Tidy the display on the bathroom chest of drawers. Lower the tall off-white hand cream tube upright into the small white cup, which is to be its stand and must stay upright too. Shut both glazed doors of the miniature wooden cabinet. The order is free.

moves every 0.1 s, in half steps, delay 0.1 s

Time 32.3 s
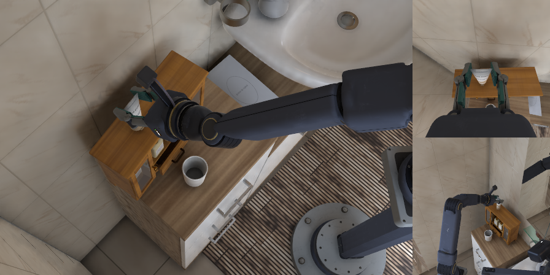C569 R474696337432558545555500583039e570617306

R573482477500508500500
R587496473500508500500
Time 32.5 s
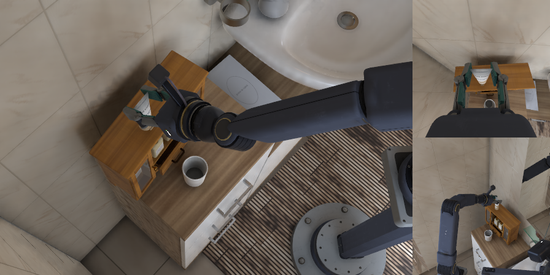C569 R480693335433558546557501582039e575614305

R590510472501510498500
R580536478501510498500
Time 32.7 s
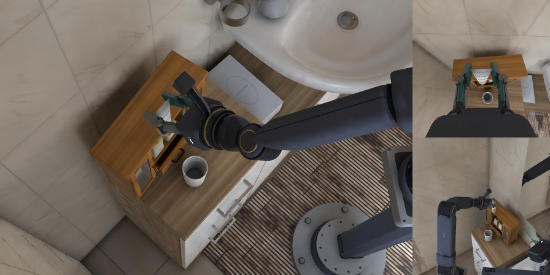C569 R488693333434557548559501581039e581610304

R564564482501510498500
R540584489498510499500
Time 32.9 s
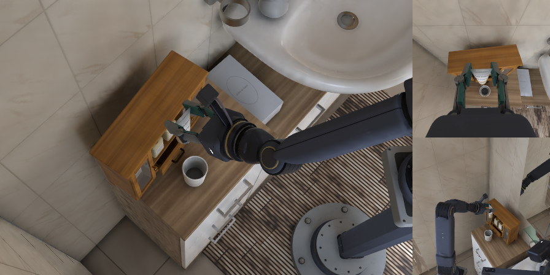C569 R498698330436557551562500578039e585609303

R521594494498510499500
R510598498500508500500
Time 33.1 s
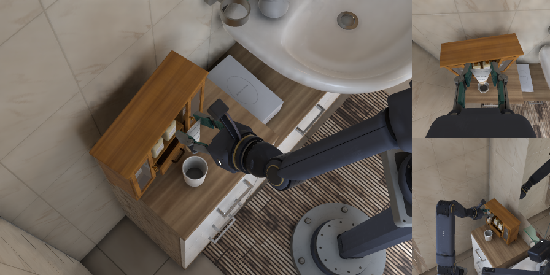C569 R502707329438558553565500576039e580611302

R507596498500508500500
R506584499498506499500
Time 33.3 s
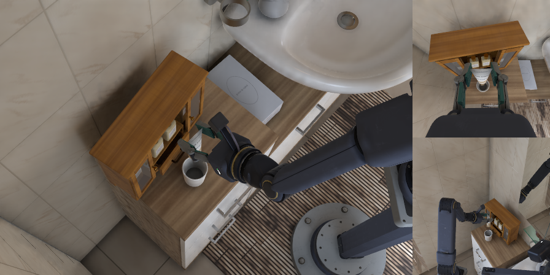C569 R503718329440557556568500574039e571617300

R503570500498506499500
R500554500
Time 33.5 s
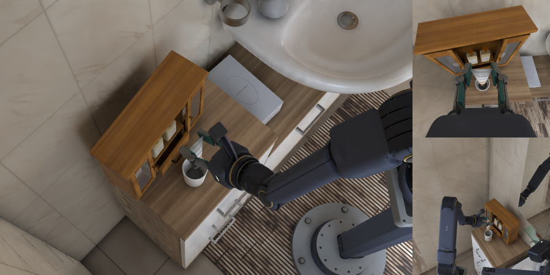C569 R503727329441558557569500572039e564623298

R501540498500504500500
R501522498
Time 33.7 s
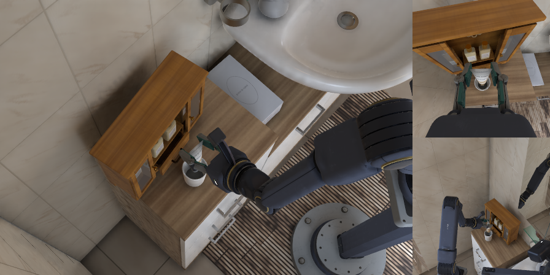C569 R503733329442558558571500571039e559628297

R500506500
hold
